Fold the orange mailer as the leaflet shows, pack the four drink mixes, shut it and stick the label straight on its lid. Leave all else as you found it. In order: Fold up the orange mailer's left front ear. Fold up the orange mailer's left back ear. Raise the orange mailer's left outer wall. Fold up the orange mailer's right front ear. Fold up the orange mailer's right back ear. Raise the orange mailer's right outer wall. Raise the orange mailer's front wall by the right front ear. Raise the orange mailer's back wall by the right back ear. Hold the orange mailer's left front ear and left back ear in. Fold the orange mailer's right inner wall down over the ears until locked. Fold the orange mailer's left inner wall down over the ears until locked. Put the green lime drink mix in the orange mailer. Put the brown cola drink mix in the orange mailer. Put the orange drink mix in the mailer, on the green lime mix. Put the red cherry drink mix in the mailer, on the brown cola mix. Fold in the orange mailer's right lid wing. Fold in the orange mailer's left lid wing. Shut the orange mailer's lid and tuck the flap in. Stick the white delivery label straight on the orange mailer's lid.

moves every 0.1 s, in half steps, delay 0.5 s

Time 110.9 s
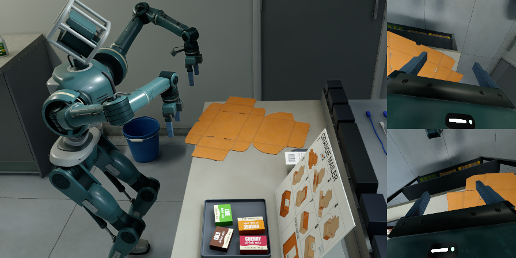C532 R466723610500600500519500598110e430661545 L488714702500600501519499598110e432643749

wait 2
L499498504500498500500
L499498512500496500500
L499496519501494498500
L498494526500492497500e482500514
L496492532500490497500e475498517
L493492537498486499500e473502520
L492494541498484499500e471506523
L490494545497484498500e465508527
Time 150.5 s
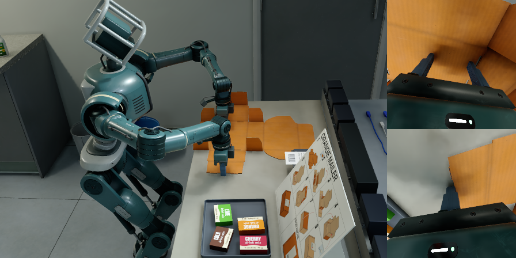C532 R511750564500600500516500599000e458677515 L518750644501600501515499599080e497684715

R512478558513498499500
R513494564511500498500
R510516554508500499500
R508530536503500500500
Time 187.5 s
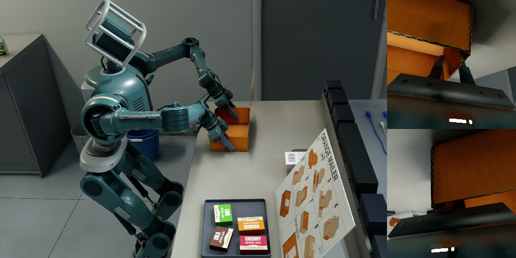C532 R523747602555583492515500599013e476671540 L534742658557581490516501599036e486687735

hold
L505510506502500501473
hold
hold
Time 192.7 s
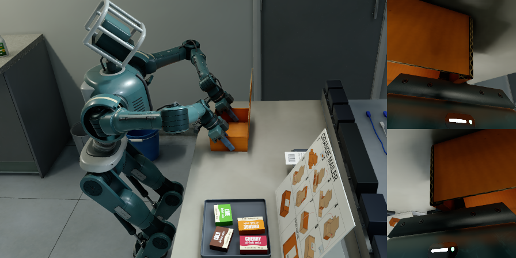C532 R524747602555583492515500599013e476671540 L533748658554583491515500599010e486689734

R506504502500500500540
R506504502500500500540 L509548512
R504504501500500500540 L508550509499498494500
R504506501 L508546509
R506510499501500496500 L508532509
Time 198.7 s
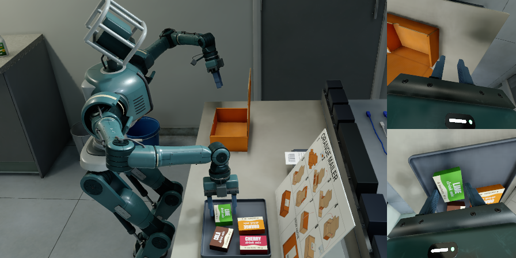C532 R508745507500598481600500502063e435676503 L517718685521593471521524595031e459681758

hold
R500500500500500500497
hold
R500500500500500500497
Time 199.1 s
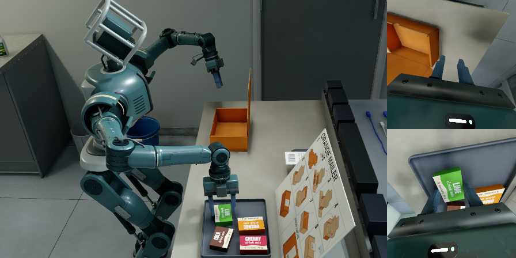C532 R508745507501598481600500502058e435676503 L517718685521593471521524595031e459681758

R500500500500500500497
R500500500500500500497
hold
R500500500500500500497
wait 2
R500486500
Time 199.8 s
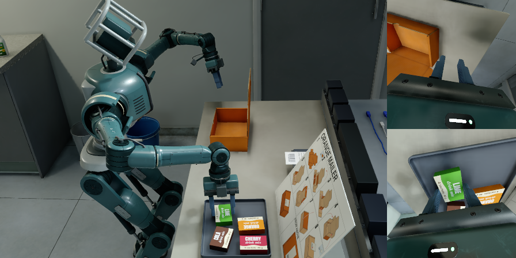C532 R508745507501598481600500502053e435676503 L517718685521593471521524595031e459681758

R500470503500498500500
R503450512500494500500
R506438529499488502500
R512440561499478502500
R518448587498468503500e531468518
R518454600496462502500e536466522
R516454603498462503500e537466524
R513456604499462502500
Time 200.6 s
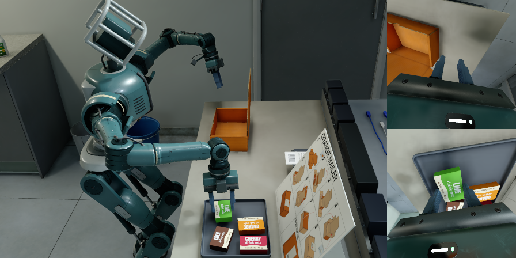C532 R508740507501598481600500504053e435675503 L517718685521593471521524595031e459681758

R512458605499464502500
R511460607500464503500
R511462610500462503500
R510468609502462501500e544472542
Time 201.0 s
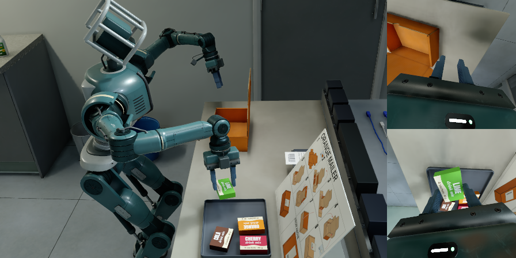C532 R511728524504598479597502525053e440669506 L517718685521593471521524595031e459680758

R508472610502462501500e544470548
R508476610502462501500e545472553
R509484613502462501500
R508492610503462500500
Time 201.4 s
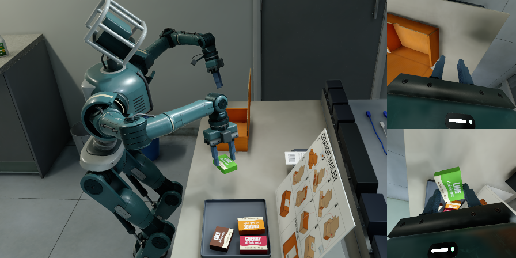C532 R514718549508598480585504553053e451661515 L517718685521593471521524595031e459680758

R507502612503462500500
R508512610503462500500
R510522609503460500500
R510534604503460500500
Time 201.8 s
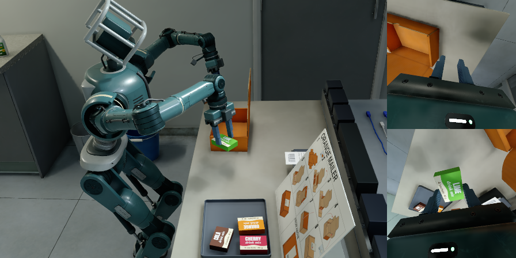C532 R515713569512598483569504572053e459657523 L517718685521593471521524595031e459680758

R511544600504462498500e539518561
R511546583504468498500e531518552
R508540563504476498500
R505524534503488500500
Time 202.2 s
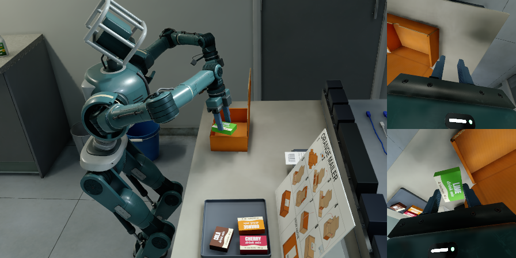C532 R517713593515598488546503589053e469656536 L517718685521593471521524595031e459680758

hold
R500498500
hold
hold
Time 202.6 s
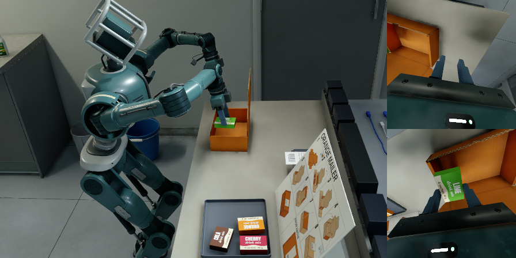C532 R519722614518598495521501598053e477659549 L517718685521593471521524595031e459680758

hold
R500518500
R501540498
R501562498
R502570497
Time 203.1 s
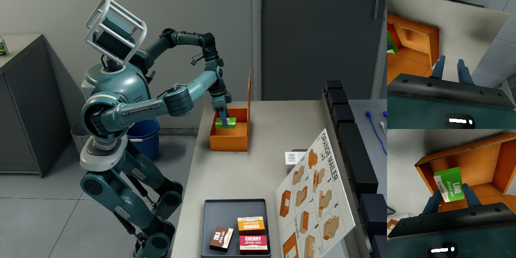C532 R519725618519598497515500599053e479661551 L517718685521593471521524595031e459680758

R501566498
R500556497
R498538499
R500522500
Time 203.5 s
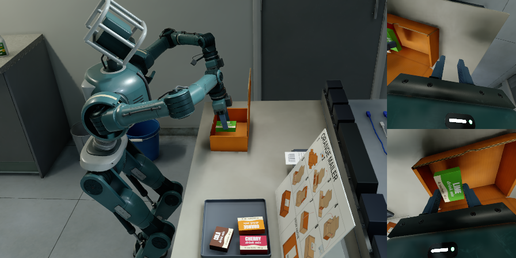C532 R519730618519598497515500599053e479663551 L517718685521593471521524595031e459680758

hold
hold
hold
hold
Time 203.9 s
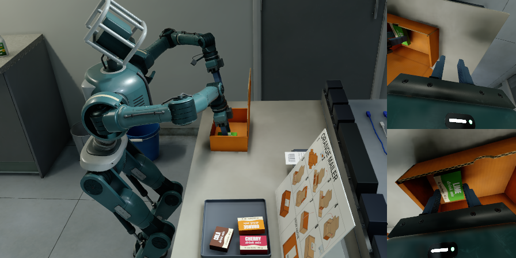C532 R519743618519598497515500599053e481670552 L517718685521593471521524595031e459680758

R500500500500500500512
hold
hold
hold
R500496500
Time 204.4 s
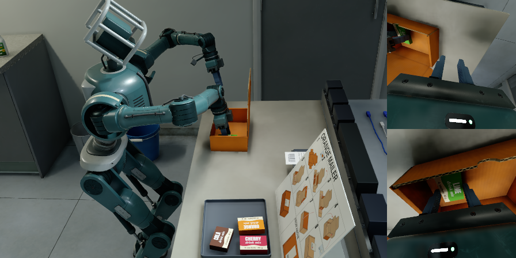C532 R519745618519598497515500599053e482671552 L517718685521593471521524595031e459680758

R498476499
R496452499
R493430500
R492420494500502500500
R494424468499512502500e478456476
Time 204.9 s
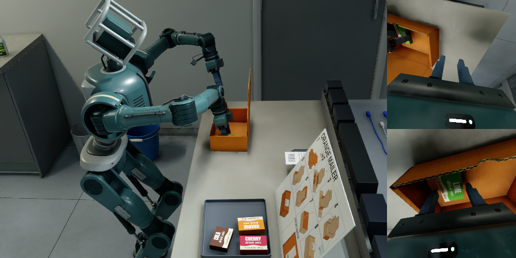C532 R519745618519598497515500599065e482671552 L517718685521593471521524595031e459680758

R495436439499522502500
R496450415498530503500 L500500500502500501500
R497460403498536503500
R497470399496538502500
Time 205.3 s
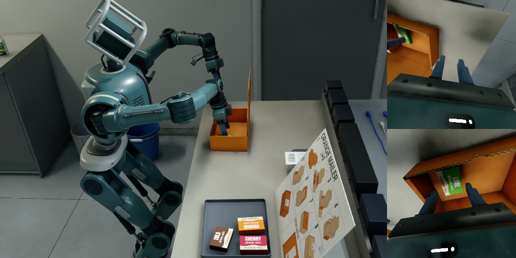C532 R519736618519598497515500599065e480667551 L517718685521593471521524595031e459680758

R497478396496538502500
R498486394497538500500e457496444
R498492394497538500500e456496448
R497496396497538500500e457502451
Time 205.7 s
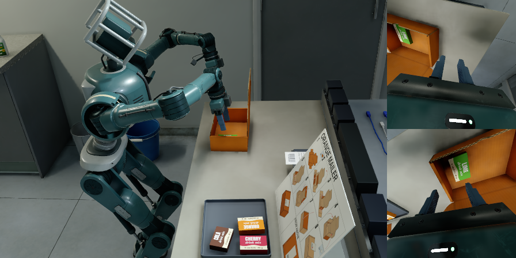C532 R518722606517598494529501596065e475659543 L517718685521593472521524595031e459680758

R495502395497538500500e457510451
R497508393497538500500e459512455
R495512392497538500500e459516458
R494516394497538500500e461520462
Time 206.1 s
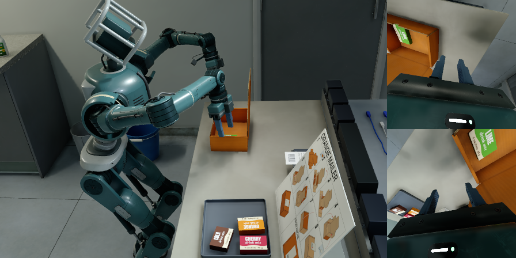C532 R517717584514598488555503584065e466658530 L517718685521594472521524595031e459680757

R494520394498538499500e462522464
R494524394498538499500e459516468
R492526392498538499500
R489526393498538499500
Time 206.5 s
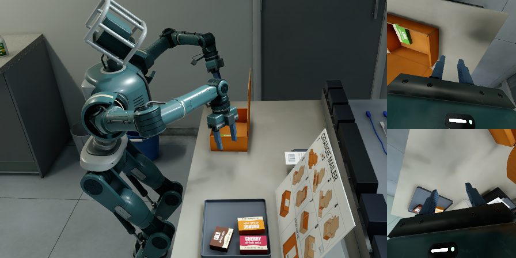C532 R517717562509598483576504565065e457659520 L517718685521594472521524595031e459680757

R488528395500536497500
R485528395500536497500
R484528397500538497500
R481528397500538497500
